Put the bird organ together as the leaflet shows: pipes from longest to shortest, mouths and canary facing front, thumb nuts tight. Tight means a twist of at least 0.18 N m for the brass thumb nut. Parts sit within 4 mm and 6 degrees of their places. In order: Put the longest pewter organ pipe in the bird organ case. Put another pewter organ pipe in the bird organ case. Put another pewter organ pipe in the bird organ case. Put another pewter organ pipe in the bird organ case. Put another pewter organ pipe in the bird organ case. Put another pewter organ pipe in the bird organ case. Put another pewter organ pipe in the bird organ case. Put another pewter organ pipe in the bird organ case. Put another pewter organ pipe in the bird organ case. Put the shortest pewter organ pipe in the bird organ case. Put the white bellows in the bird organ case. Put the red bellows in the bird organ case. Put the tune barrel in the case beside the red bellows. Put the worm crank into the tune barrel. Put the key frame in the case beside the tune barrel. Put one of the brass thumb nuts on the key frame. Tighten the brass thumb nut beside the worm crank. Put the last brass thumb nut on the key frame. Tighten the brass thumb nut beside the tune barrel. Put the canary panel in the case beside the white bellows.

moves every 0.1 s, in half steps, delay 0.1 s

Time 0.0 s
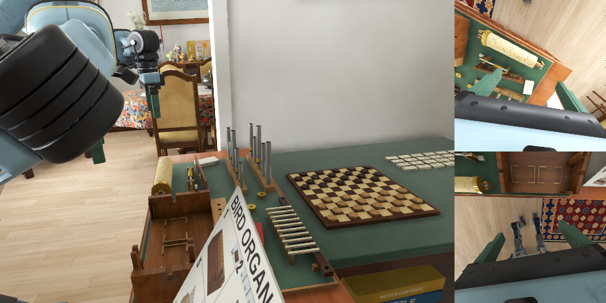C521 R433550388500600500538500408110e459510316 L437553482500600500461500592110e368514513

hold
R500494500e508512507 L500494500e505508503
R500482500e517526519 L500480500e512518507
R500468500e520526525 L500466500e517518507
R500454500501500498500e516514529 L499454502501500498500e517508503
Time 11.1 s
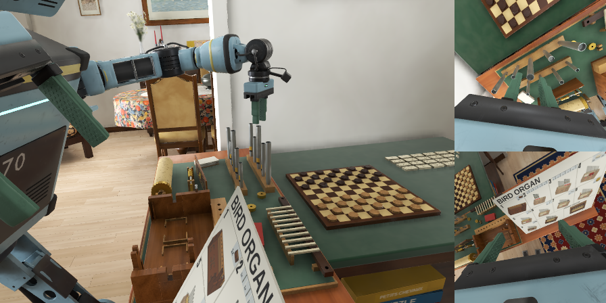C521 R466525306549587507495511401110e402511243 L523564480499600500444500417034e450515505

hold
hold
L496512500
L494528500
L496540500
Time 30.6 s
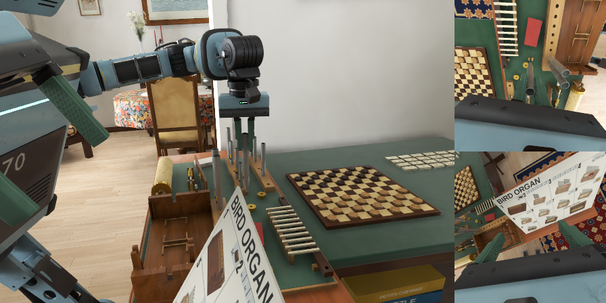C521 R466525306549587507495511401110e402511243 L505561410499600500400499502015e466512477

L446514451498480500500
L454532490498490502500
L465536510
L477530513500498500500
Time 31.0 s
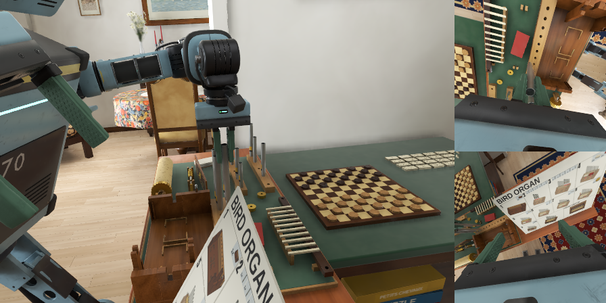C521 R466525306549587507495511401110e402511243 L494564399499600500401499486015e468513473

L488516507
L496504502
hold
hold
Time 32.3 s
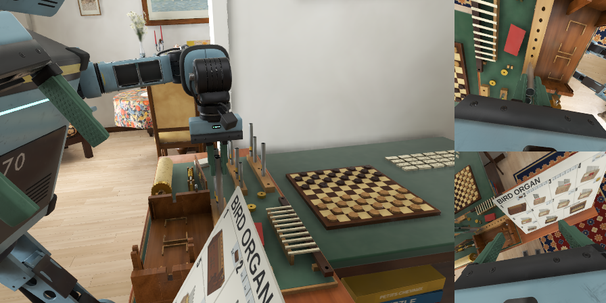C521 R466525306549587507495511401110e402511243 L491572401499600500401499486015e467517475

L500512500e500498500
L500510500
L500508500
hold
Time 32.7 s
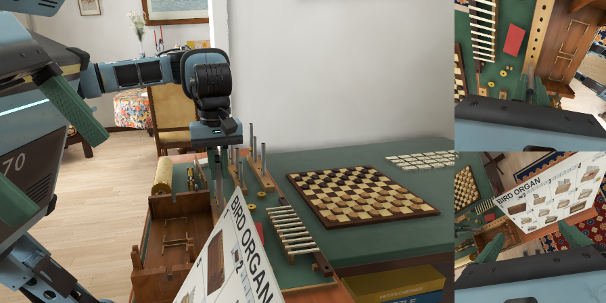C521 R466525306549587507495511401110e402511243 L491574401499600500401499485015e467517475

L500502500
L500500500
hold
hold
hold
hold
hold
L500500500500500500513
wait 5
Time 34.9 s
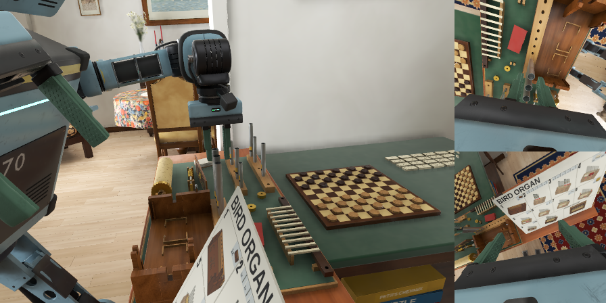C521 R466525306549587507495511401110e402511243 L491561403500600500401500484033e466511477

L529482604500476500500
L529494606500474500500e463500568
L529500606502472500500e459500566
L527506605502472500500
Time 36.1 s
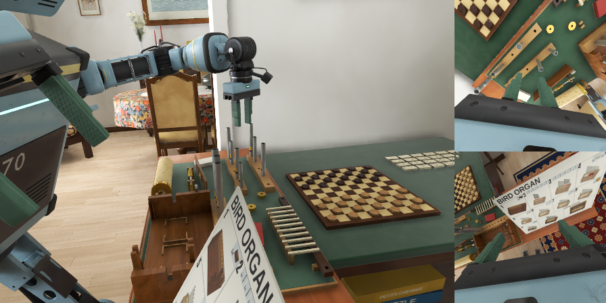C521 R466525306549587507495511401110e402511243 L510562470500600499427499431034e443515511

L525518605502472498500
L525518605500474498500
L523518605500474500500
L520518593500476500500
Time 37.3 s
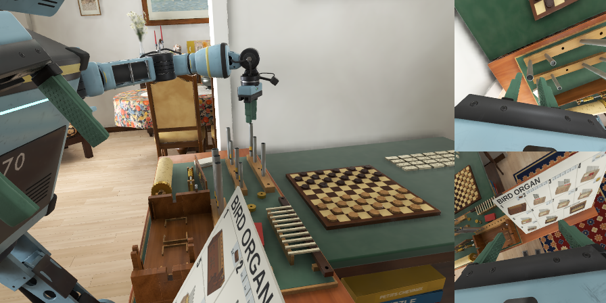C521 R465525306549587507495511401110e402511243 L519571509500600500455500411034e441519513

L498544498
L498542500
L498534500
L500518500
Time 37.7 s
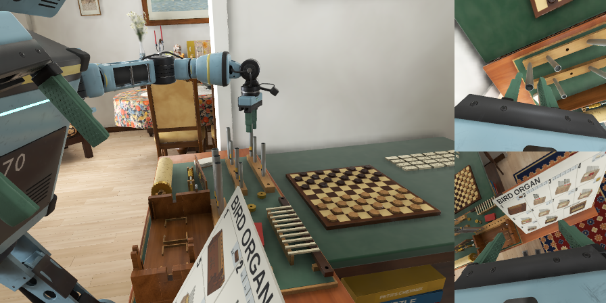C521 R466525306549587507495511401110e403512243 L518580509500600500455500411034e441522513

L500506500
hold
L500500500500500500466
hold
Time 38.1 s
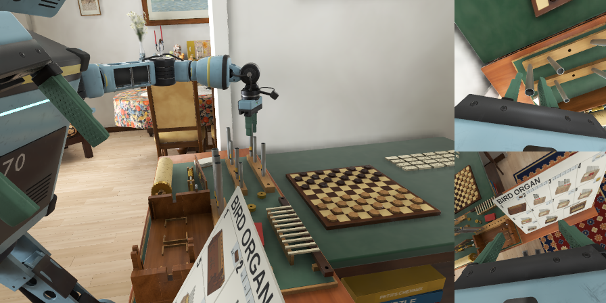C521 R466525306549587507495511401110e403512243 L518583509500600500455500411034e441522513

hold
hold
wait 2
L500496500
L500482500
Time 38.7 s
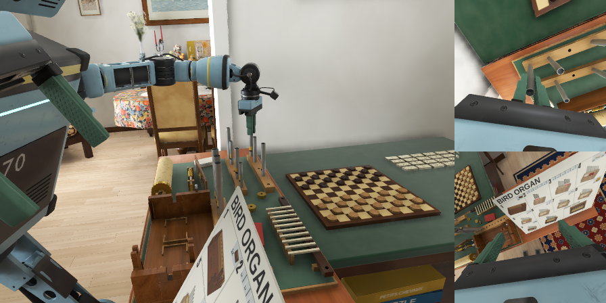C521 R466525306549587507495511401110e403512243 L518583509500600500455500411014e441522513

L500466500
L498454498
L494446492500502500500
L482450463500510500500
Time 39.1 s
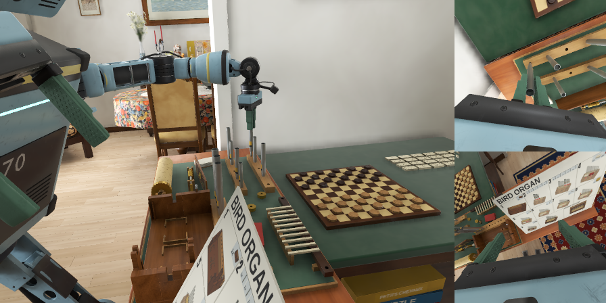C521 R466525306549587507495511401110e403512243 L518576509500600500455500411014e441520514

L467460428500518500500
L467474404500524500500
L477484395498526502500
L493492390498526502500e527490479
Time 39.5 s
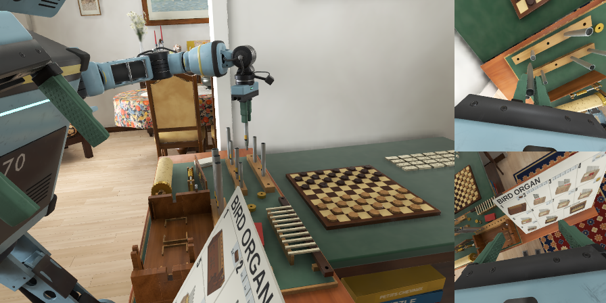C521 R465525306549587507495511401110e403512243 L513567496501600500445500417014e437518516

L503496388500524502500e540488468
L509496388500524500500e544490462
L509498388500526500500
L509496388500526500500
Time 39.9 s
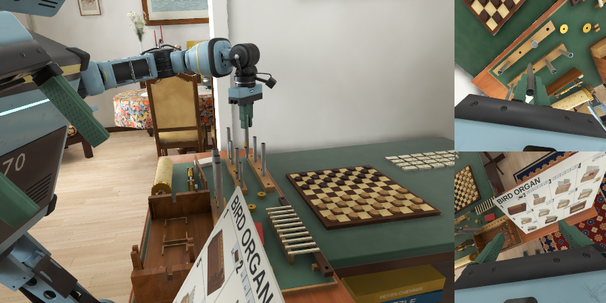C521 R466525306549587507495511401110e403511243 L512566472499600500430500429014e445516510

L507496388500524500500
L503494388498524500500
L499496390498524500500
L491496391500526500500e541490438
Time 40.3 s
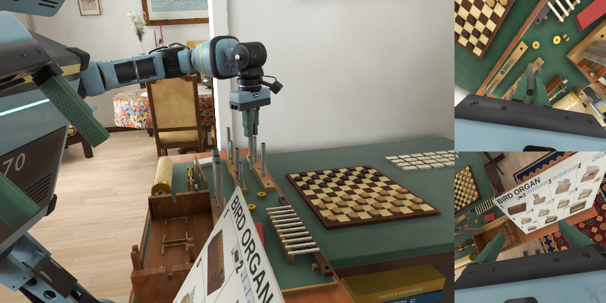C521 R466525306549587507495511401110e403511243 L513565447499600500418500443014e455515498

L485494389500526500500e537484436
L479490391500524500500e533492438
L471492392500524500500e529498439
L465492394498526500500e525492439
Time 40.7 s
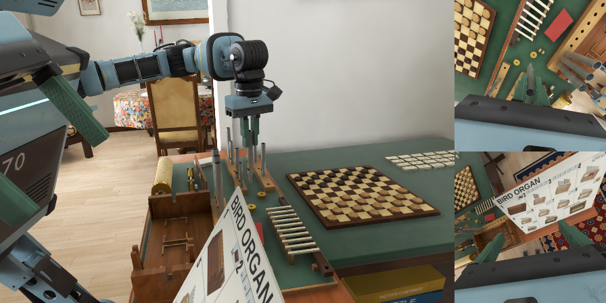C521 R466525306549587507495511401110e402511243 L510564423499600501408500460014e463513484

L463490396498526500500
L461494398500524500500
L457500406500522500500
L457518444500516500500
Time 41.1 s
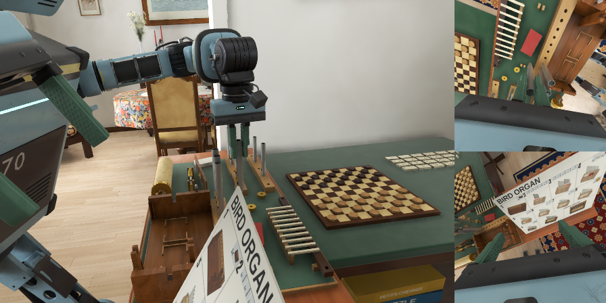C521 R466525306549587507495511401110e402511243 L502562400499600501402500478014e469512470

L459536486
L467538510498502502500
L475528515
L488516507
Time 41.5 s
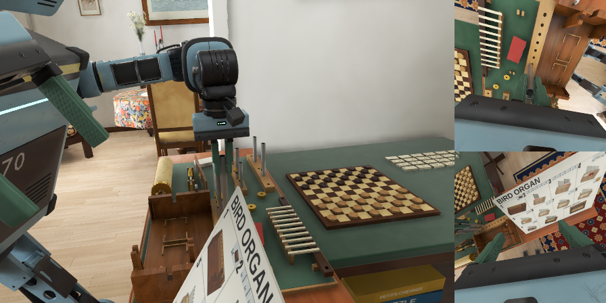C521 R466525306549587507495511401110e402511243 L493568394499600500401499486014e469514468

L496506502
hold
hold
hold
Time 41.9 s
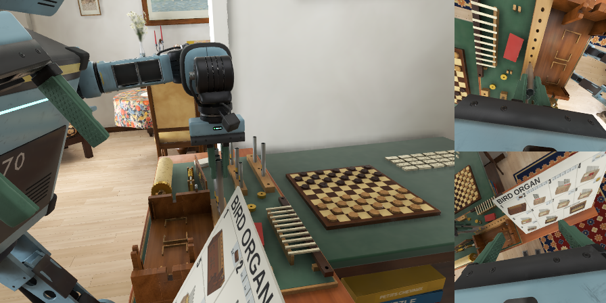C521 R466525306549587507495511401110e402511243 L491570395499600500401499486014e469516469

L500504502
L502508502
L502512502
L500512500
L500512500
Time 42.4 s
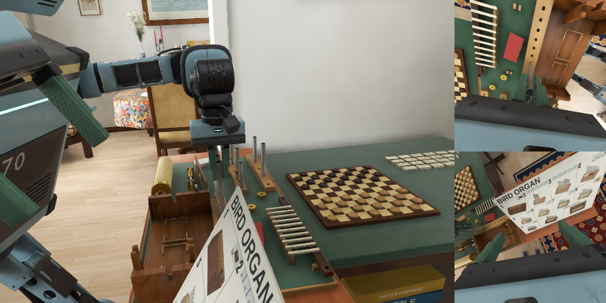C521 R466525306549587507495511401110e402511243 L492572395499600500401499486014e469516469

L500512502
L500510502
L500512500
L500512500
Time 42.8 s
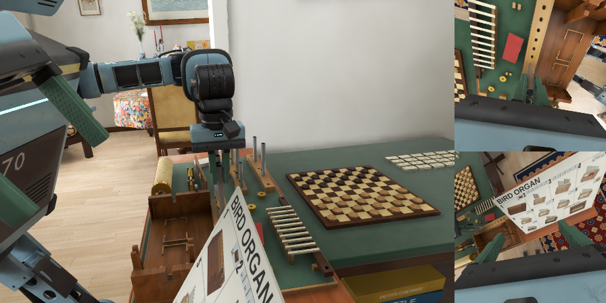C521 R466525306549587507495511401110e402511243 L491574395499600500401499486014e469518470

L500510500
L500508502
L500506502
hold
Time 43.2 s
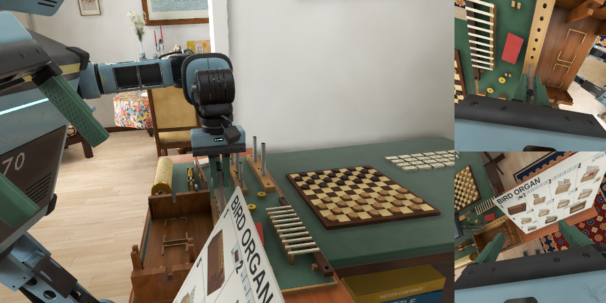C521 R466525306549587507495511401110e402511243 L491577395499600500401499486014e469519470

L500500500
hold
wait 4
L500500502500500500513
hold
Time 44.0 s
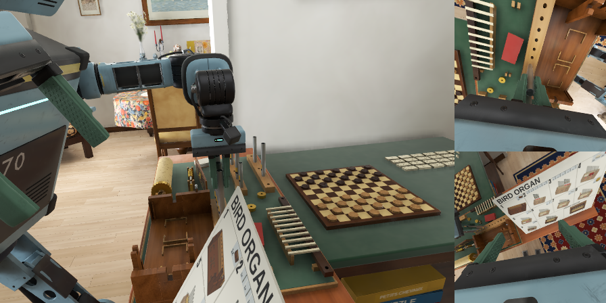C521 R466525306549587507495511401110e402511243 L491577395499600500401499486014e469519469

hold
hold
L500492498
L500476500
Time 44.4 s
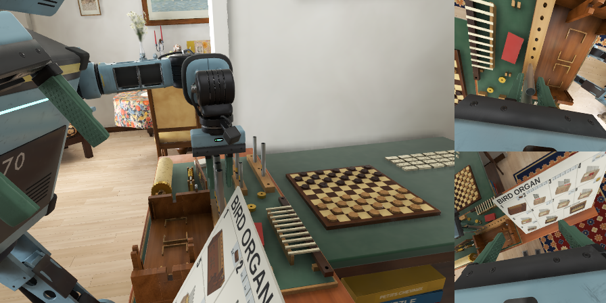C521 R466525306549587507495511401110e402511243 L491577395499600500401499486027e469519470

L500456500
L500438502
L497434518500504500507
L491444552500510500500
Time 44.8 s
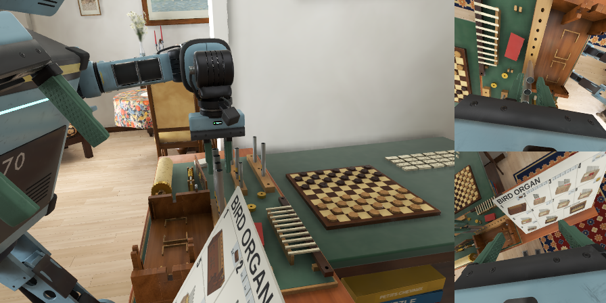C521 R466525306549587507495511401110e402511243 L491566396499600500401499486027e469515470

L486458581500514500500
L483470597500516500500
L483482599500518500500
L481494599502518500500e452498584
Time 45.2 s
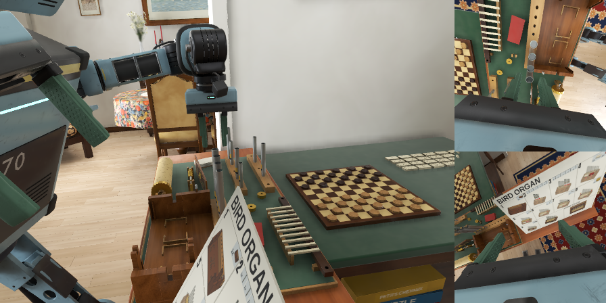C521 R466525307549587507495511401110e402511243 L489557414500600499400500497034e463511484

L479506601502518500500
L479514599500518500500
L477520599500518502500
L477524599502518502500
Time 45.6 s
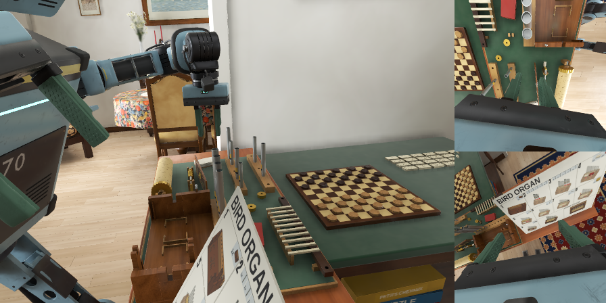C521 R466525306549587507495511401110e402511243 L484559436500600499401500511034e451513503

L477524597502518500500
L477524597500518500500
L479524597500516500500e417512556
L479524599500516500500e418508546
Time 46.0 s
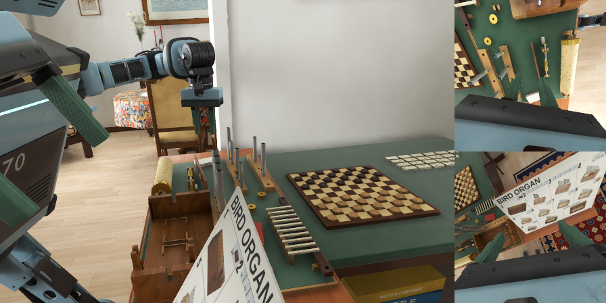C521 R466525306549587507495511401110e402511243 L480564457500600499403500524034e435518518

L481522599502518500500
L483522599502518500500
L483522599500518500500
L483520599500518500500
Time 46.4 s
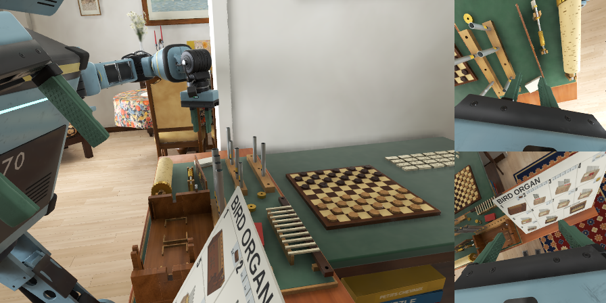C521 R466525306549587507495511401110e402511243 L476569479500600499407500537034e417520527

L485520599502518500500
L487520599502518500500
L488518588500516500500
L491514564500510500500
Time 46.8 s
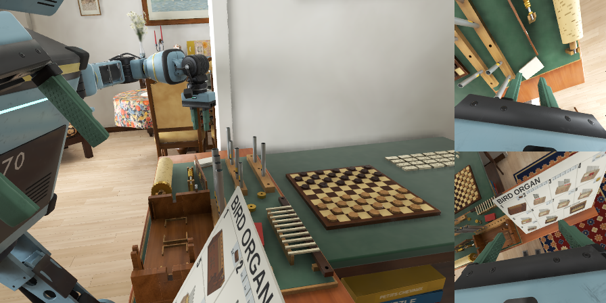C521 R466525306549587507495511401110e402511243 L473574501500600499413501549034e402521531

L494510538502506500500
hold
L500500502
hold
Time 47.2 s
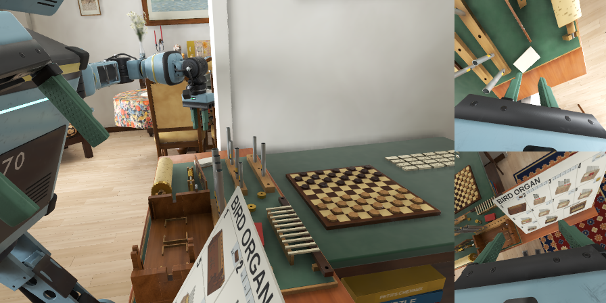C521 R466525306549587507495511401110e402511243 L472575508500600500415500553034e397521531

L500500500
L506498500
L518492501
L538486502
L562482503
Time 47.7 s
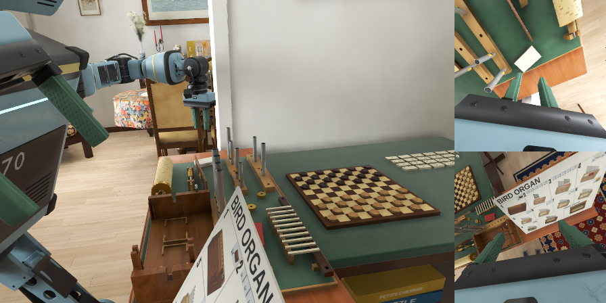C521 R465525306549587507495511401110e402511243 L474575508500600500415500553034e399521531

L580482502
L586488498498500500500e583492480
L574498496e571492477
L552504495500500500500
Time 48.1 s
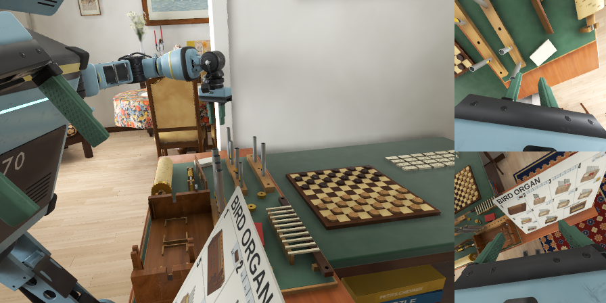C521 R466525306549587507495511401110e402511243 L489571508500600499415500553034e414521528

L526512493
L510506496
hold
hold
